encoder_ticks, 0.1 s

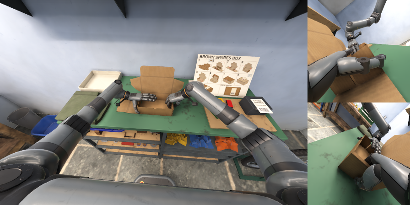R joints 39 39 -41 87 84 -65 -56, 584 -92 24, 8 6 -99, 2 100 7, 4, tips 16 37 121, 24 57 123, 6 59 122, -14 59 120. L joints 40 31 -30 55 116 -76 -85, 588 103 8, -8 -54 -84, -8 84 -53, 96, tips 99 -29 88, 34 -146 93, 6 -153 101, -22 -144 97. Torso joints 717. Base. Head 4 50. Camera 122 4 608, 64 5 -76, 7 -100 0
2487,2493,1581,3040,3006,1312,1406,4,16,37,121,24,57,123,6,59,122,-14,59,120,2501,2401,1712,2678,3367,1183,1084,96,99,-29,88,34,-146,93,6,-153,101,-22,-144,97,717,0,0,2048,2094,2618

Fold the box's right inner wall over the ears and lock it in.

2464,2501,1583,3069,2985,1348,1395,0,19,50,117,24,52,121,6,58,122,-14,57,119,2514,2382,1714,2625,3371,1166,1070,96,98,-31,89,33,-146,92,6,-152,101,-22,-144,97,717,0,0,2048,2095,2618
